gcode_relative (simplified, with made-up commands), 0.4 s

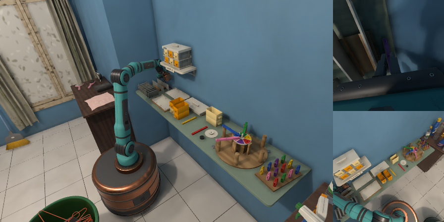R 307 730 912, 24 22 -95, 70 64 32, 11. Base. Camera 754 -1035 1718, -22 81 -55, 98 19 -11

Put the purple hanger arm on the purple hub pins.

G91 G1 X1.6 Y-1.0 Z-1.9
